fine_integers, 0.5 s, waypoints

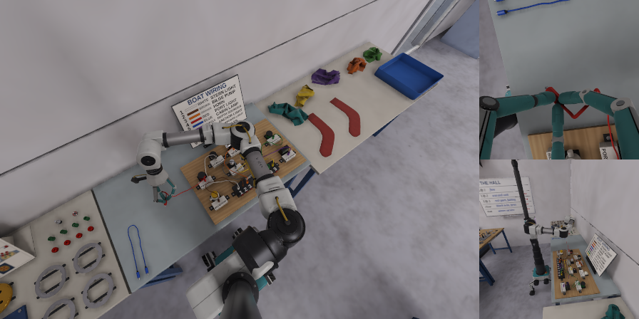R 446 88 211, -20 23 -95, 67 -68 -30, 6, tips 0 -12 200, 7 2 199, -8 2 198. Base. Camera 34 -42 1100, 38 -27 -89, -59 -81 0
44590,8840,21135,-26397,-10783,1396,555,0,-1222,19969,712,193,19873,-754,242,19846,0,0,0

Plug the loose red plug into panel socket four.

48396,-4078,32358,-25457,-19505,-840,0,0,-1112,19938,-580,-45,19445,487,-10,19435,-47,-35,-9
